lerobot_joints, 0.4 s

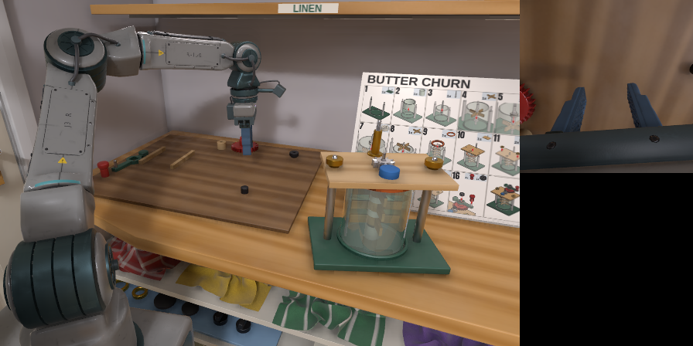R joints -31 49 -80 87 46 82 32, 575 -142 74, -1 -5 -100, -99 -14 1, 47. Torso joints 393. Base. Camera -259 -333 390, 89 17 -42, 19 -98 0
{"j1.pos": -31.1, "j2.pos": 49.0, "j3.pos": -79.7, "j4.pos": 87.1, "j5.pos": 46.4, "j6.pos": 82.4, "j7.pos": 32.5, "grip.pos": 43, "t1.pos": 393.2, "forward.pos": 0.0, "left.pos": 0.0, "turn_left.pos": 0.0}

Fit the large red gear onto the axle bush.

{"j1.pos": -19.8, "j2.pos": 57.8, "j3.pos": -74.8, "j4.pos": 59.7, "j5.pos": 54.1, "j6.pos": 94.0, "j7.pos": 56.8, "grip.pos": 43, "t1.pos": 393.5, "forward.pos": 0.0, "left.pos": 0.1, "turn_left.pos": 0.0}
